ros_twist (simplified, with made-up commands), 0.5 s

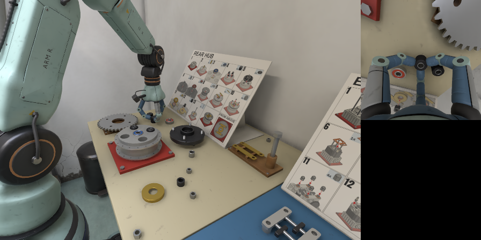R 363 198 12, -1 0 -100, 13 99 0, 21, tips 0 -20 132, 17 10 132, -13 7 131. Base. Camera 66 -462 345, 49 76 -42, 84 -54 1

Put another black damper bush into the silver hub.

twist: {linear: {x: -0.054, y: -0.053, z: 0.100}, angular: {x: 0.00, y: 0.00, z: 0.00}}
gripper: {position: 0.006}
thumb: {thumb_x: 0.000, thumb_y: 0.003, thumb_z: -0.002}
index: {index_x: -0.002, index_y: -0.001, index_z: 0.000}
middle: {middle_x: 0.000, middle_y: 0.000, middle_z: 0.000}
cmd_vel: {linear: {x: 0.000, y: 0.000}, angular: {z: 0.000}}
